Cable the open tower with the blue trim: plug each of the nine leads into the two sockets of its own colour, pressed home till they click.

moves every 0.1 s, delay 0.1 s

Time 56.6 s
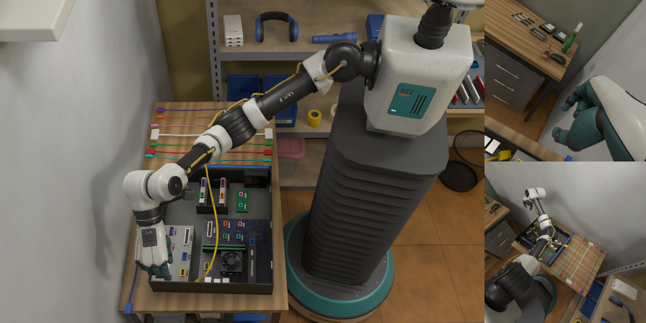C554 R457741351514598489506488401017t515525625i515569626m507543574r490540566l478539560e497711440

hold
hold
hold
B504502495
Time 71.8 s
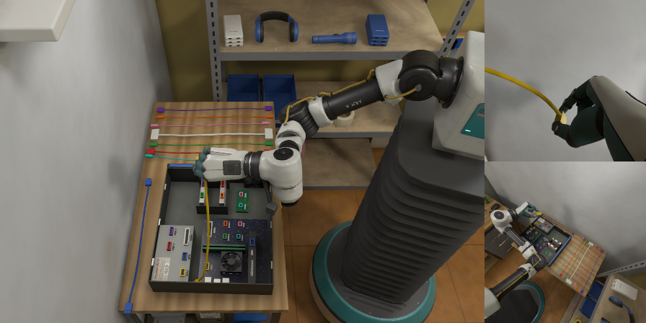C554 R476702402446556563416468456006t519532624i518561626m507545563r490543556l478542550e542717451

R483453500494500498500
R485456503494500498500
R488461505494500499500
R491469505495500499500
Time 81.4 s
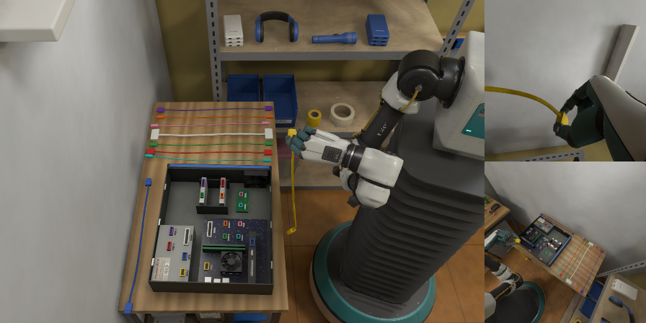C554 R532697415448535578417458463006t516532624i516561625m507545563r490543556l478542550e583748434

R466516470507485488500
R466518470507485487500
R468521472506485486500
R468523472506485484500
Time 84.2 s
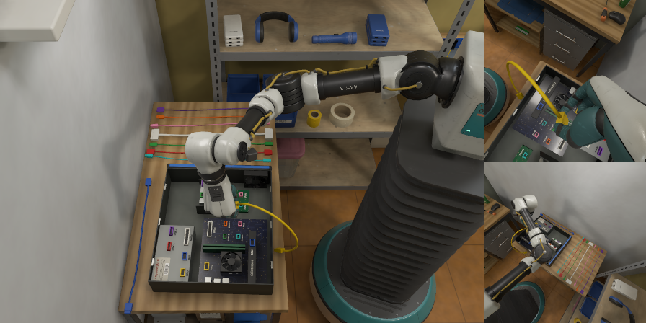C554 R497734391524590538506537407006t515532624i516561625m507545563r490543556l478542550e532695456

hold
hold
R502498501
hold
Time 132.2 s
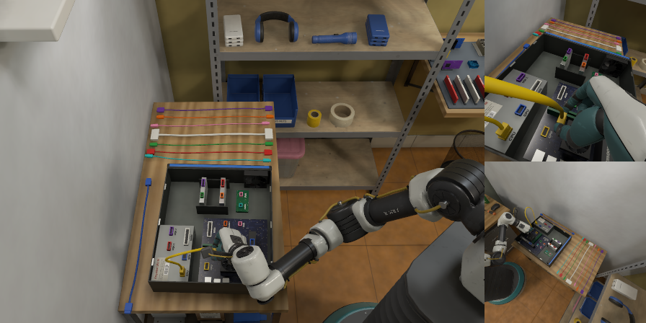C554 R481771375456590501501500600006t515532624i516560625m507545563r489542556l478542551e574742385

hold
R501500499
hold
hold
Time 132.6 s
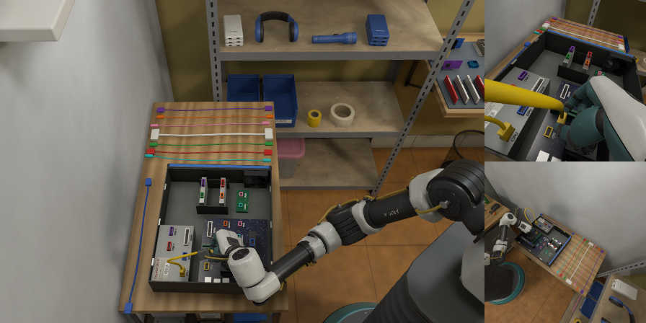C554 R480774375456590501501500600006t515532624i516560625m507545563r489542556l478542551e573742383

hold
hold
R501498500
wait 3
R501508499500500501500
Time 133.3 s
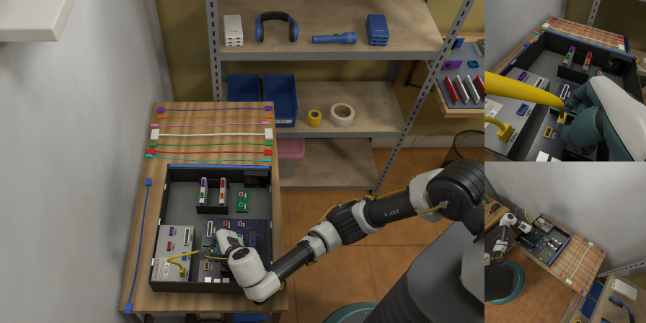C554 R480774375456590501501500600006t515532624i516560625m507545563r489542556l478542551e573742383

R501519500499500502500
R501525500499500502500
R501524500500500502500
R501524499500500503500
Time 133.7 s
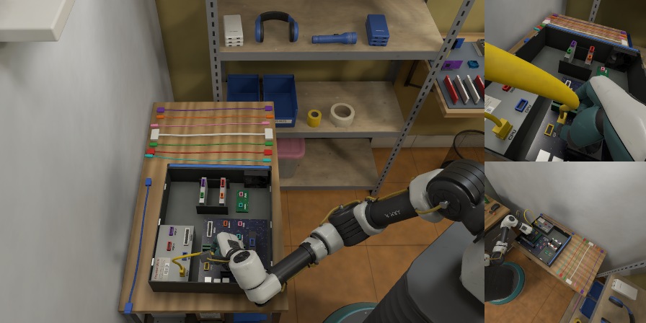C554 R480781375454589500501501600006t515532624i516560625m507545563r489542556l478542551e575743382

R501523500
R501517500
R500508500
hold
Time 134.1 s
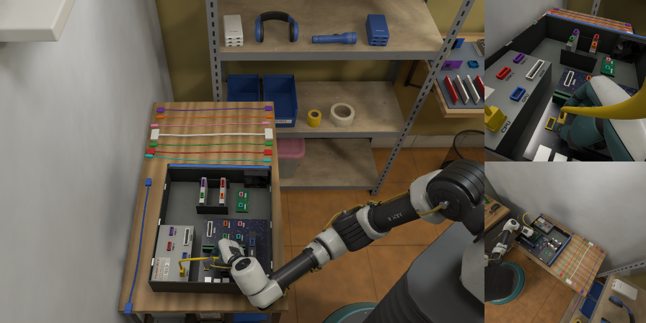C554 R480790376452588500501501600006t515532624i516560625m507545563r489542556l478542551e578745380

R501499499
hold
hold
R491500500501499500500
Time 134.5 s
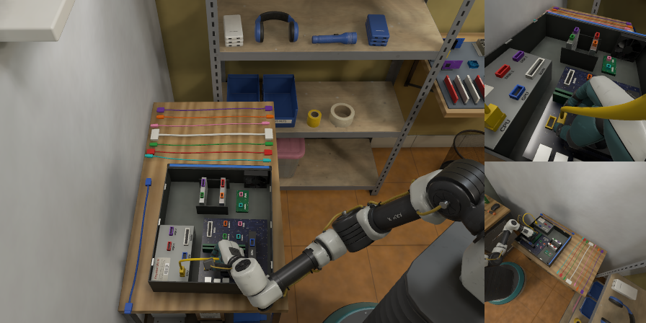C554 R480791375452588500501501600006t515532624i516560625m507545563r489542556l478542551e578745379

R483502500502498500500
R485500500
R495499499
hold
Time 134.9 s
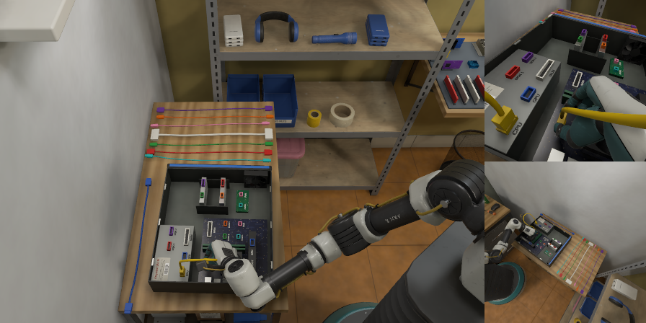C554 R475792376452588500499499600006t515532624i516560625m507545563r489542556l478542551e574744377

hold
hold
hold
R500500500500501500500
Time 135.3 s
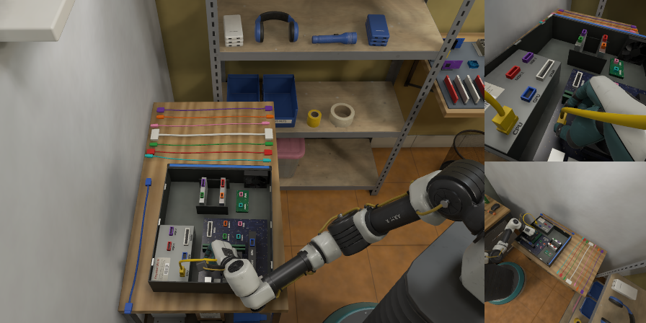C554 R475792376452588500499499600006t515532624i516560625m507545563r489542556l478542551e574744376

R500501500
R501501500
R501503500t505530487i505473487r500501500
R501504500
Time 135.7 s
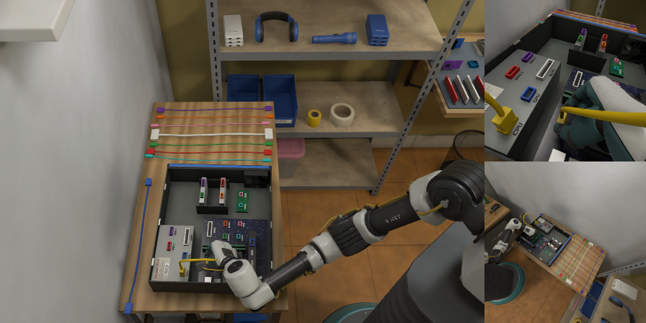C554 R475793376452588501500499600006t516532624i516560625m507545563r489542556l478542551e574744376

R501504499
R502505500
R502506500
hold
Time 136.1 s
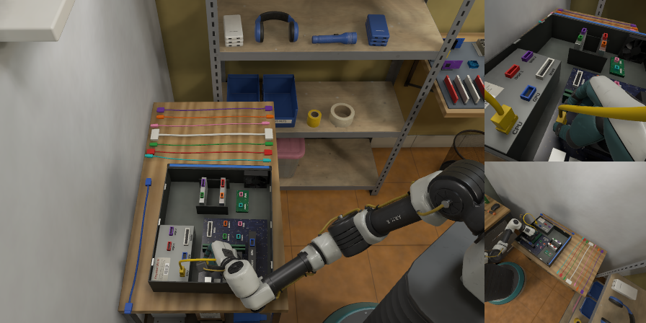C554 R475793376451587501500499600006t517532624i517560625m507545563r490543556l478542551e574744376

hold
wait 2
R503505500
hold
R503505500
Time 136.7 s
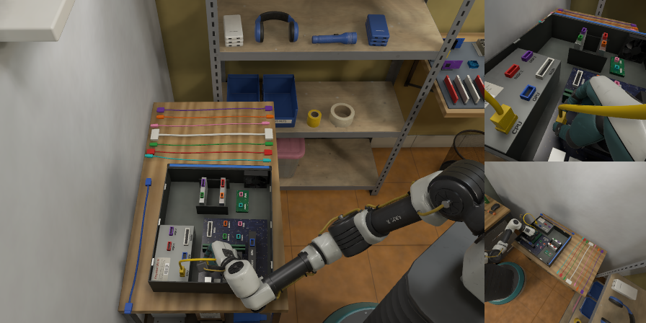C554 R475793376451587501500499600006t517532624i517560625m507545563r490543556l478542551e574744376

R503505500
hold
hold
R503507500t502532486i504470485
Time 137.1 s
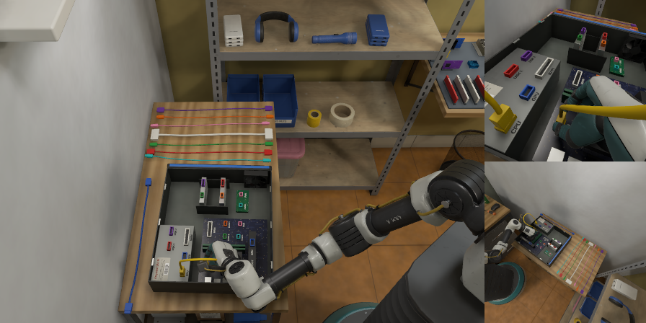C554 R475793376451587501500499600006t518532624i517560625m507545563r490543556l478542551e574744376

R503508500t502534484i505468484
R504510500
R504511500i505468483
hold
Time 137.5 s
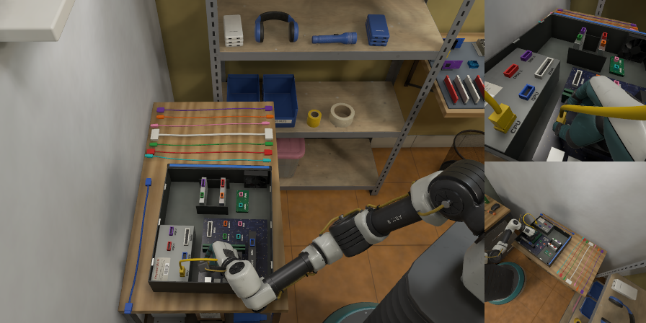C554 R475794376450587501500499600005t518532624i516560625m507545563r490543556l478542551e574744376

hold
hold
hold
R503510499504501498500t501534484i506466482
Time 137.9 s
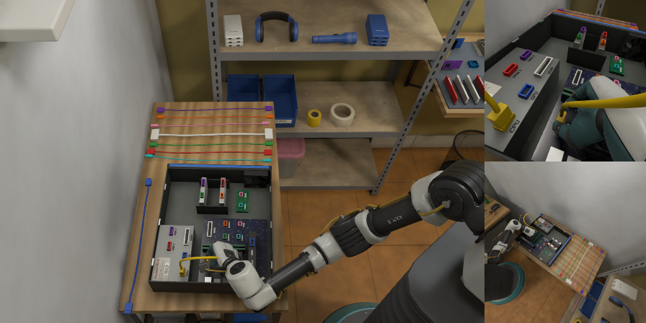C554 R476794376450587501500499600005t518533624i517561625m507545563r490543556l478542551e575744376

R503511498507500498500t501535483i506465481
R503512498
R503514499502500498500t502535483
R503515500
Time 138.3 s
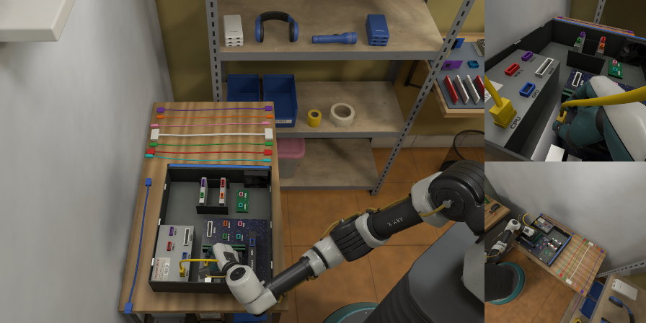C554 R475794375450586506499493600005t518533624i516561625m507545563r490543556l478542551e574745373

R503516500
R504518499
R504519499
hold
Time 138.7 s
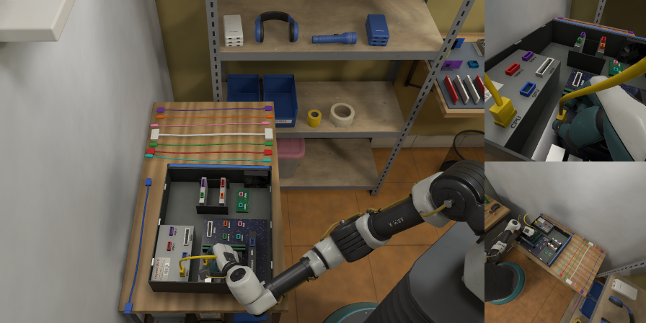C554 R475795375449586507499492600004t520534623i517562625m507545563r490543556l478542551e574745373

hold
R505512500500501497500t501535482i507462479
R505506500t501536481i507461478
R505505500501501498500t501537481i507461477
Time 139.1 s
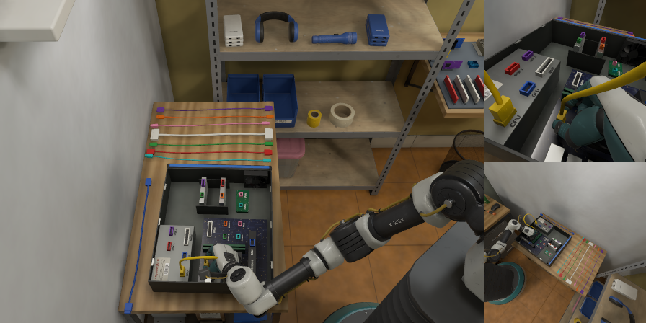C554 R476795375450587507499492600004t520534623i516562625m507545563r490543556l478542551e574745372

hold
R505507499
R505509500
R505510500
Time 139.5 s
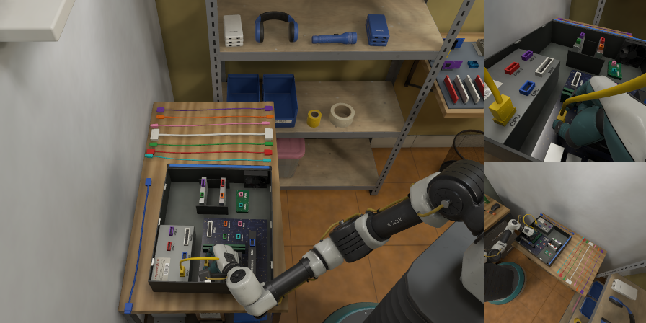C554 R476795375450587508499491600004t519534623i516562625m507545563r490543556l478542551e575745372

R504512500
R504514500
R504516500
R504518500
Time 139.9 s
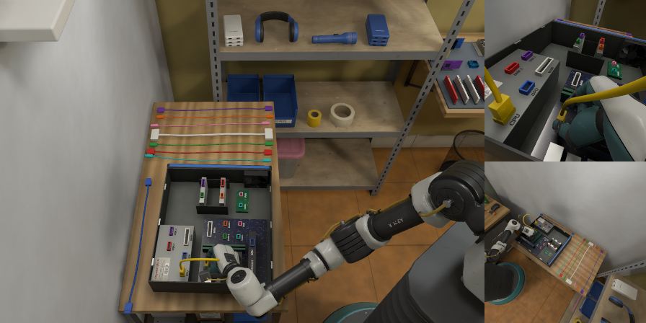C554 R476795375450586508499490600004t519534623i516562625m507545563r490543556l478542551e575745372

R505520500
R505522500
R505524500
hold
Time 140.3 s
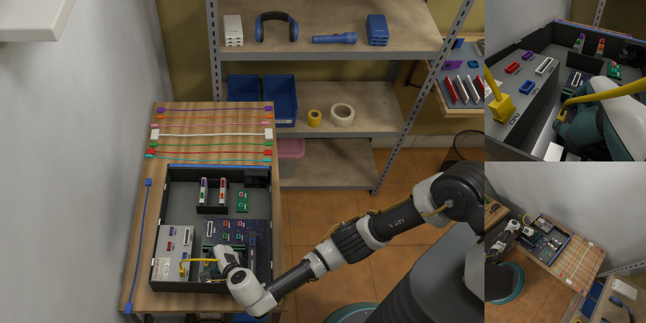C554 R476795375450586509499489599004t519534623i516562625m507545563r489543556l478542551e574745371

R505524500
hold
hold
hold
hold
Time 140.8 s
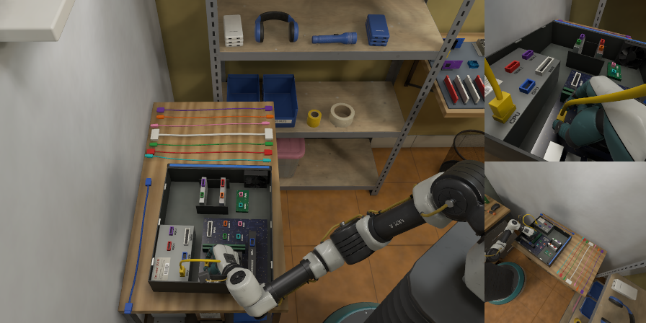C554 R476795375452587509499489599004t519534623i517562625m507545563r489543556l478542551e574744371

hold
hold
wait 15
R505516499
R505509499
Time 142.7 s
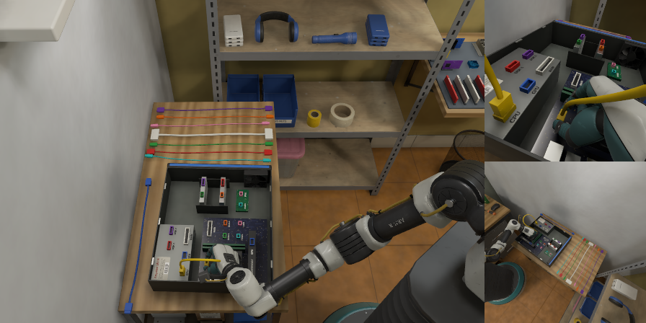C554 R476795375452587509498488599004t519535623i516562625m507545563r489543556l478542551e574744371

R505504499
R505500499t501528487i505468485
R505499499t500510497i501488497
Rt500499500i500501500
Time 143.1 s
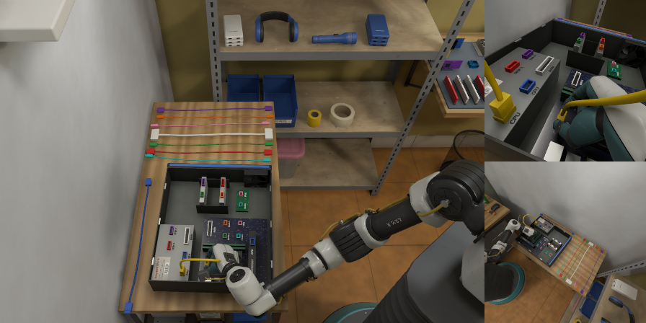C554 R476795375452587508499490600004t519535623i516562625m507545563r490543556l478542551e575745373

Rt500497500i500503500
Rt500495500i500504500
Rt498493500i500504499m500499505r500498504l501498502
Rt497495501i499503500m500498507r500499504l501497503
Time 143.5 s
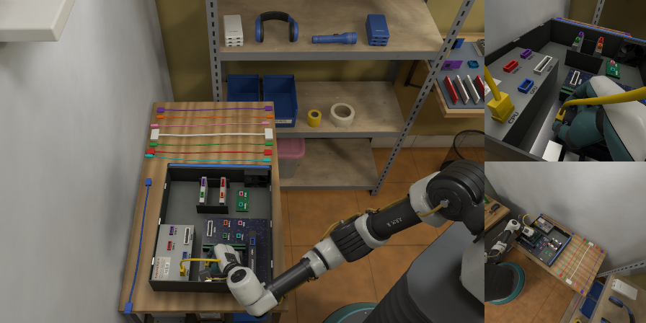C554 R477795375452587508500491600009t519531623i516566626m507545563r490543556l478542551e575745373

Ri499500500m500498507r500498507l501499505
R500499500m500500506r500499507l500500504
R500496500r500500506l501499503
R500492500t499500500r500500505l501499502
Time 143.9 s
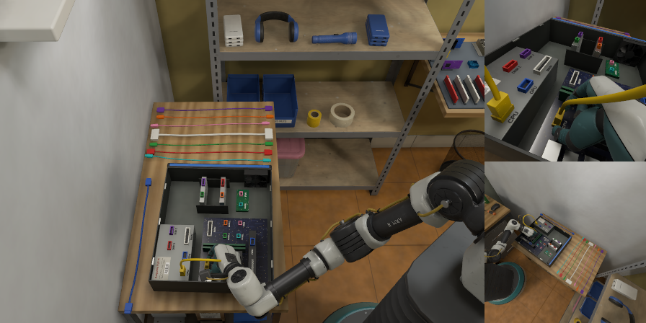C554 R477795375452587508500491600014t516526624i515568626m507543571r490540563l478539556e575745373

R500487501m499500502r500500504l500500502
R503483499r500500501l500500501
R514483495m500500501r500500499l500501501
R526486490r500500498
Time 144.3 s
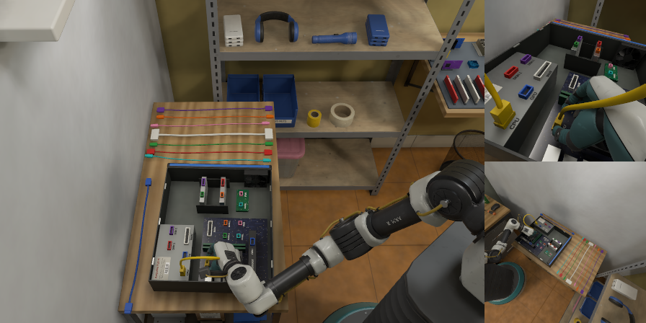C554 R477791375452587508500491600014t515526624i515568626m506543574r490540568l478539559e575745374

R533489487
R534489486
R533489486
R531490488
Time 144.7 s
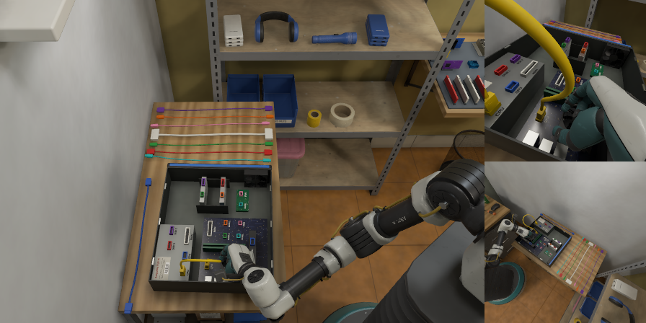C554 R489786371452587508500491600014t515526624i515568626m507543574r490540566l478539559e584748377

R520493492
hold
hold
hold
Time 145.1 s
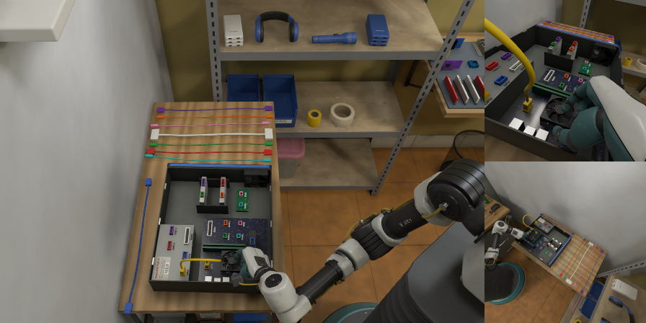C554 R497783368452587508500491600014t515526624i515568626m507543574r490540566l478539559e591750376

hold
R501499499
hold
R502500498
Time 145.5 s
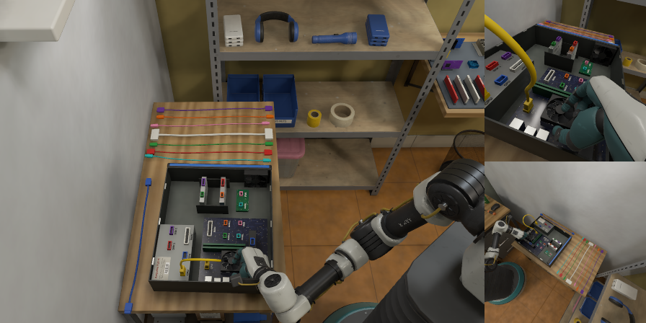C554 R497783368452587508500491600014t515526624i515568626m507543574r490540566l478539559e590750376

hold
hold
hold
R509496496t500488500i500511500
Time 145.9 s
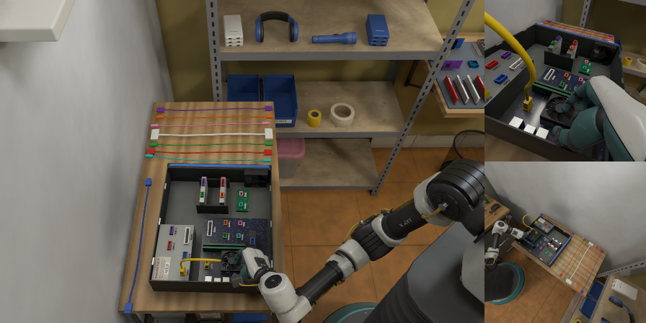C554 R497784367452587508500491600014t515526624i515568626m507543574r490540566l478539559e591750376

R520494492t500484500i500515500
R534491486t500487500
R540486484t498487500
R527473494504498503500t495484500
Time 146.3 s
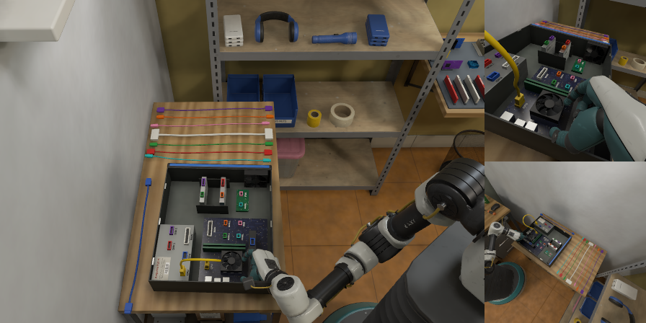C554 R506781365451587508500491600024t520523624i515582626m506543574r490540566l478539559e597751375

R506461509509497506500t494482501
R485453522512496508500t498494500
R473452527512496508500t500502500
R470451527513496508500
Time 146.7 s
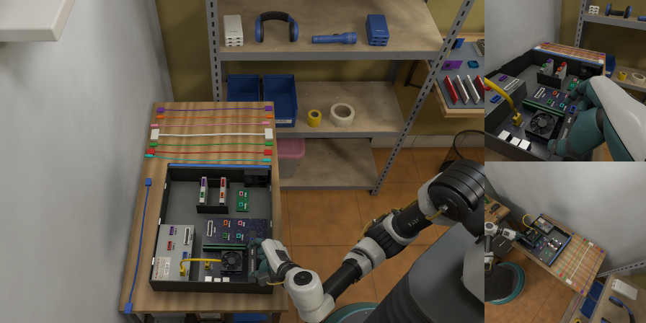C554 R507765369444581515497479598041t514507624i515583626m506543574r490540566l478539559e600751379

R472448525513496509500t501503500
R476445521513496509500
R478443518514496509500t500501500
R480441515514496509500
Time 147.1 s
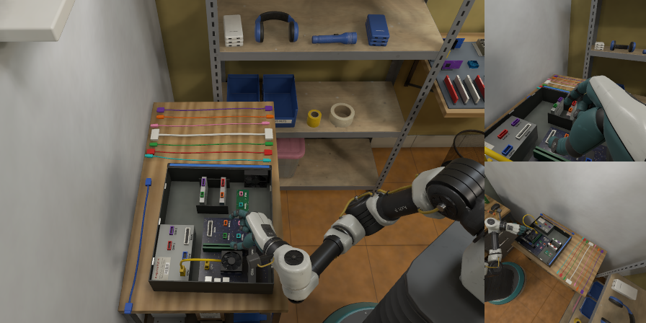C554 R495744380433570525495461592038t515510624i515583626m506543574r490540566l478539559e588745392

R482441513514496509500
R484439511514496509500
R486440509514497508500
R490442506513498508500
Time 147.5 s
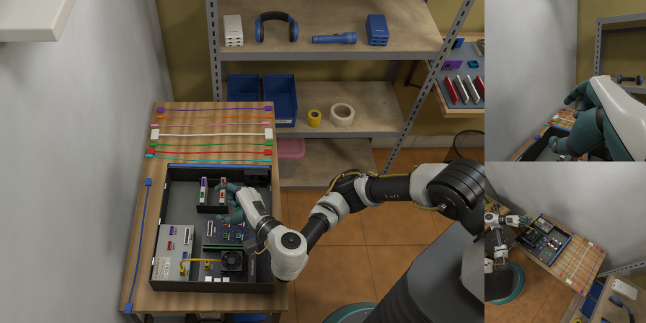C554 R487719386424555534495444582038t515510624i515583626m506543574r490540566l478539559e576735403

R493448503512498507500
R496459500510498506500
R498469499507499504500
R499484498
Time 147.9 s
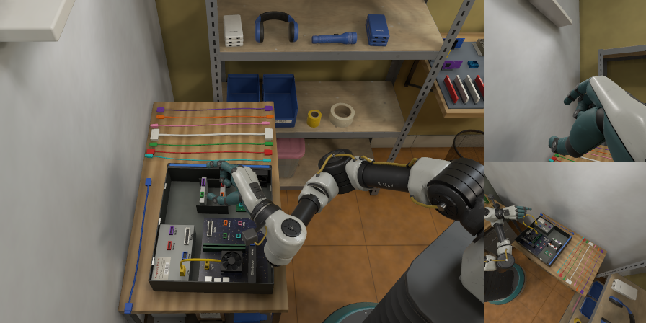C554 R484699388418543539499431573038t515510624i515583626m506543574r490540566l478539559e568723411

R500493498501500501500
hold
hold
B499499501
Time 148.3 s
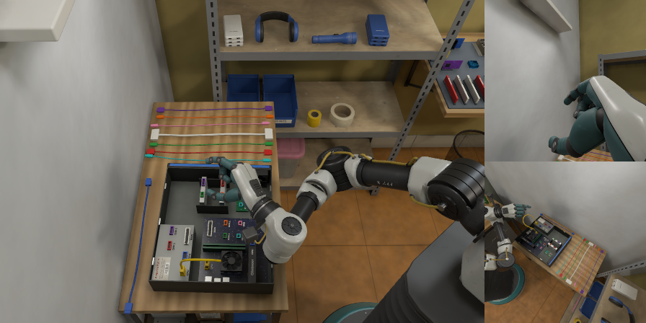C554 R484697388418541540500430572038t515510624i515583626m506543574r490540566l478539559e566721412

B497497502
B493495505
B489492508
B485488511
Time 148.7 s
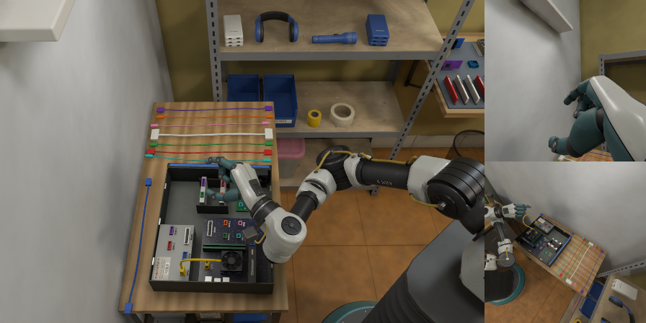C554 R483697388418541539499430571038t515510624i515583626m506543574r490540566l478539559e566721413

B481485512
B478482515
B475480517
B472478519
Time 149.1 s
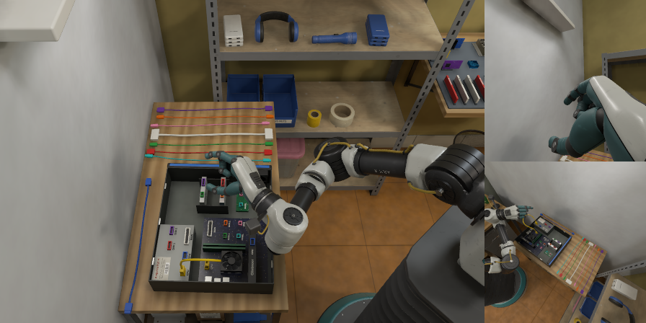C554 R483697392416541536496430571038t515510624i515583626m506543574r490540566l478539559e565721420

B469476521
B468474523
B466472524
B464471525
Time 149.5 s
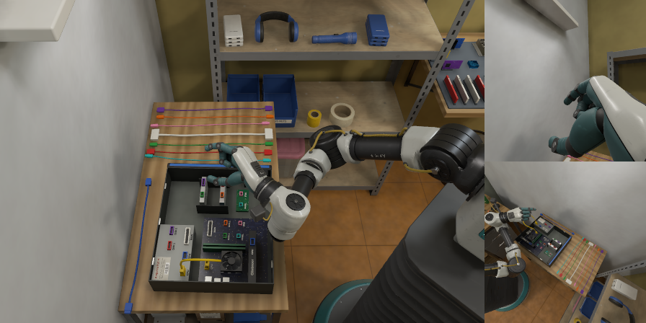C554 R483697398414541530492430571038t515510624i515583626m506543574r490540566l478539559e563721430

B463470525
B463470526
B463469526
B463470526
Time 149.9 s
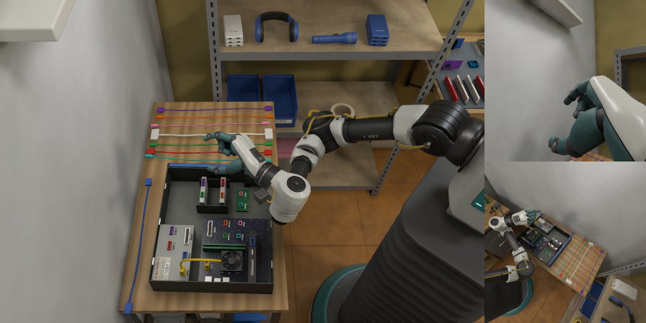C554 R482697406412541524487430570038t515510624i515583626m506543574r490540566l478539559e559721443

B463470526
B464471525
B466472524
B467474523
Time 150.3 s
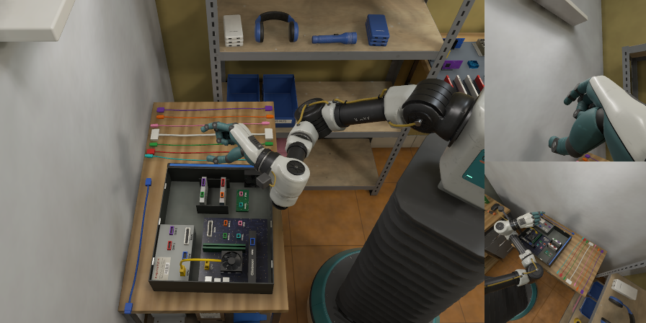C554 R480697414410541517481430569038t515510624i515583626m506543574r490540566l478539559e555721456

B469475521
B472477519
B475480517
B478483516
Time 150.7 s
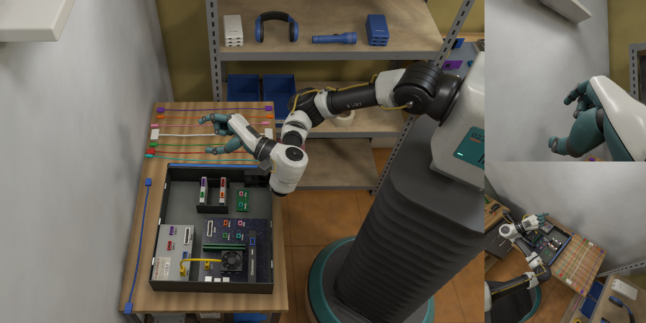C554 R479697420410541512477430568038t515510624i515583626m506543574r490540566l478539559e550721467

B481486513
B485488510
B489491508
B493494505
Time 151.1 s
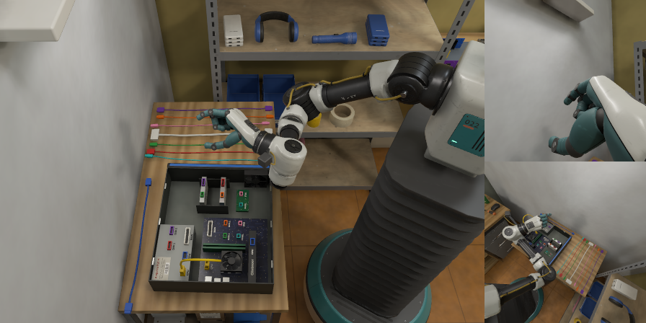C554 R478697423409541509475430567038t515510624i515583626m506543574r490540566l478539559e547722473

B497497503
hold
hold
hold
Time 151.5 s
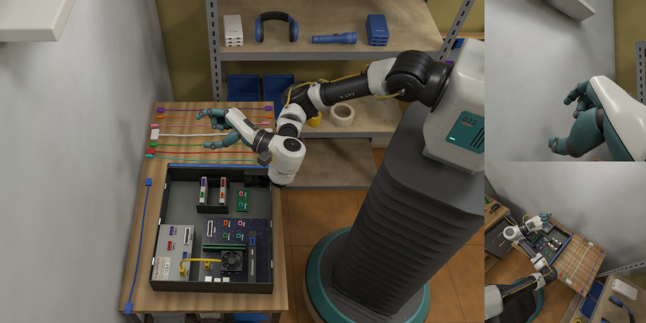C554 R477697423409541508474430567038t515510624i515583626m506543574r490540566l478539559e546722474

hold
hold
R496508502501500496500
R491520504503501491500
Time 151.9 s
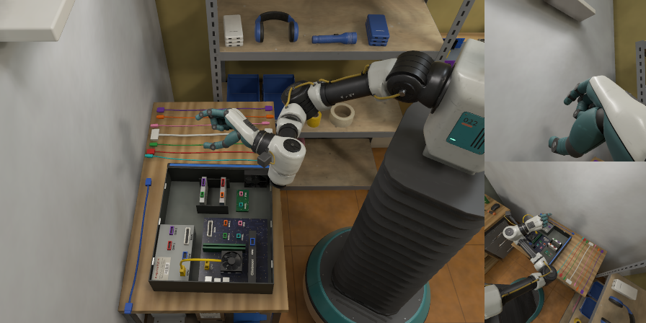C554 R477697423409541508474430567038t515510624i515583626m506543574r490540566l478539559e546721475

R486534508506502485500
R483544512507503481500
R483551518507504478500
R486556523507505476500
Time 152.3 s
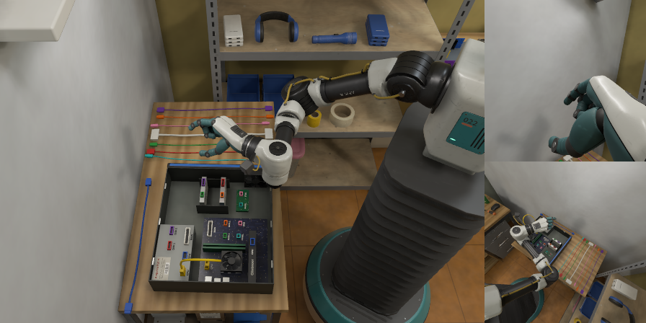C554 R471713428421559515461432562038t515510624i515583626m506543574r490540566l478539559e546720477

R490557528507506475500
R493557532507507475500
R498555535506508475500
R502553539505509475500
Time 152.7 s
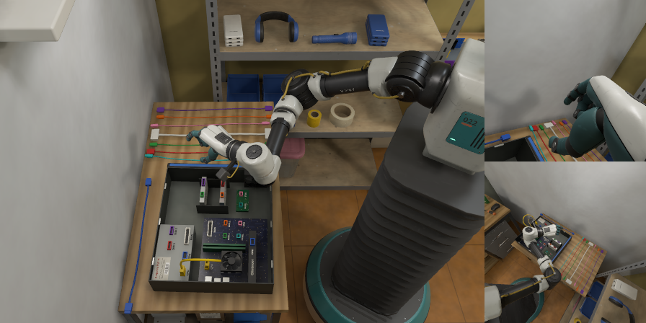C554 R468738441448580528444443560038t515510624i515583626m506543574r490540566l478539559e546716482

R507550542505510475500
R511547544505511476500
R516543547504513476500
R520540548503514477500
